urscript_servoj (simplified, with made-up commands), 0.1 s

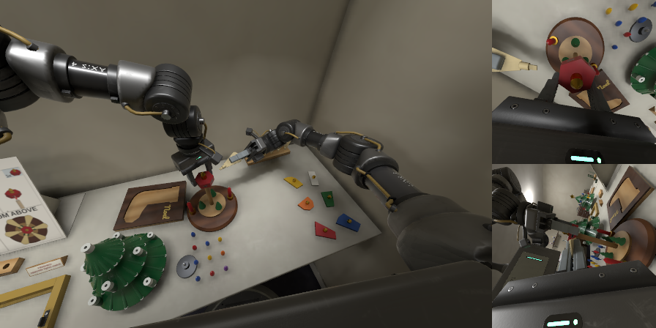R joints 70 22 -82 61 -46 73 94, 540 -27 183, -45 89 4, 42 25 -87, 2. L joints 115 11 -112 107 -67 18 -139, 478 80 184, 0 0 -100, -58 82 0, 51. Torso joints 731. Base. Camera 129 -13 606, 67 -10 -74, -15 -99 0
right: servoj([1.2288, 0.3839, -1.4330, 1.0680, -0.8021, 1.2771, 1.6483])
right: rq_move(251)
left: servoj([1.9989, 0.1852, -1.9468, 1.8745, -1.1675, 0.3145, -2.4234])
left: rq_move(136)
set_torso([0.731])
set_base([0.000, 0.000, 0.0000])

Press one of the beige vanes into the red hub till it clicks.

right: servoj([1.1682, 0.3760, -1.3499, 1.1259, -0.8051, 1.2295, 1.6635])
right: rq_move(255)
left: servoj([1.9988, 0.1849, -1.9467, 1.8754, -1.1674, 0.3136, -2.4224])
left: rq_move(158)
set_base([0.000, 0.000, 0.0002])
